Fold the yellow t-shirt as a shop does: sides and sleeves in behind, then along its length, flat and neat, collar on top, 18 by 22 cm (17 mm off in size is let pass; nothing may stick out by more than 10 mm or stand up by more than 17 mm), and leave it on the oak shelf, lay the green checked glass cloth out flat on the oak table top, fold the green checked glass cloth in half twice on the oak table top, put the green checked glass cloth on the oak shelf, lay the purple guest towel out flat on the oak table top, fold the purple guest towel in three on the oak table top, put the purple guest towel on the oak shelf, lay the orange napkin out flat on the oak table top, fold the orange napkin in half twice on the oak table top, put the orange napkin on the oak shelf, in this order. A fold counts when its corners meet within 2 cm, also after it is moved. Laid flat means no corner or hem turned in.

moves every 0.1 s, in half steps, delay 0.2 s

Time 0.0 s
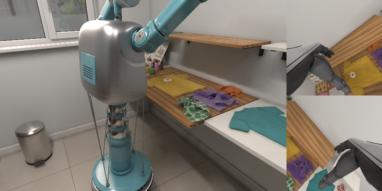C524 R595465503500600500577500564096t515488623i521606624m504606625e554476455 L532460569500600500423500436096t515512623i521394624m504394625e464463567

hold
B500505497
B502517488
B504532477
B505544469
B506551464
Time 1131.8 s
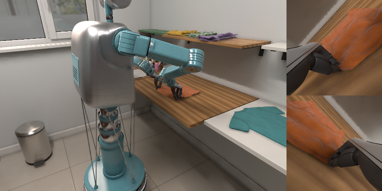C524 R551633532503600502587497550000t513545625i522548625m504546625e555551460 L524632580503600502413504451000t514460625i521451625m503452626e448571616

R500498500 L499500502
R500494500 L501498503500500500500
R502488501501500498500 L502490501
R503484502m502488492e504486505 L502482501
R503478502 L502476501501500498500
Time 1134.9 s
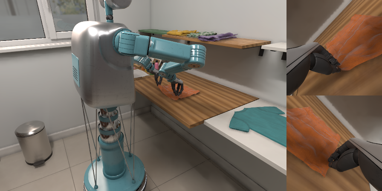C524 R552625533504600503587495550000t514540624i523554626m504554625e556546459 L525624580505600503413505451000t514460625i521451625m503452626e449569618

R489510496i499508499
R490510497499500502500t501498500
R492512498497500501500
R496512500497500501500
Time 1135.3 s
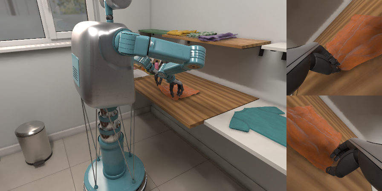C524 R550626532503600502587497550031t514523624i522570626m504569625e556547459 L525624580505600503413505451000t514460625i521451625m503452626e449569618

R498514499499500502500
R501514498
R501514498
R500514500
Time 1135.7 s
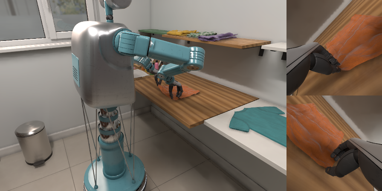C524 R549629532502600501587498550031t515523625i521570625m504570625e555548460 L525624580505600503413505451000t514460625i521451625m503452626e449569618

R499512502e499502506
R500510500e499500506
R500508500
R500508500
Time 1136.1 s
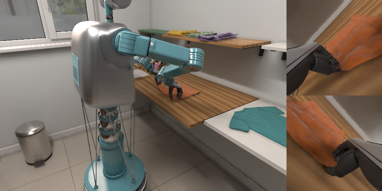C524 R549632532502600501587498550031t515523625i521570625m504570625e555550460 L525624580505600503413505451000t514460625i521451625m503452626e449569618

hold
hold
R500504500498500503500t501504500i500497500m500497500
R500504500497500505500t501507500i500495500m500495500
R502504501497500505500m500495500
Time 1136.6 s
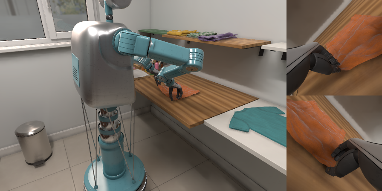C524 R549633532501600501587498550031t514523625i521570625m504570625e555550460 L525624580505600503413505451000t514460625i521451625m503452626e449568618

R502504501497500505500t500506500i500495500m500495500
R502504501497500505500t500505500i500495500m500495500
Rt500505500i500495500m500495500
R500506500t500505500i500495500m500495500
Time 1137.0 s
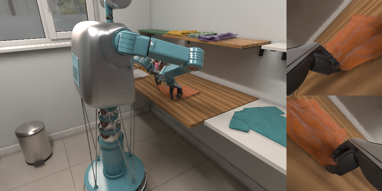C524 R549633532498600499587502550020t515530625i521566625m504564625e555549461 L525625580505600503413505451000t514460625i521451625m503452626e449568618

Rt500505500i500495500m500495500
Rt500505500i500494500m500495500
R500506500t500506500i500494500m500495500
Rt499506500i500494500m500495500
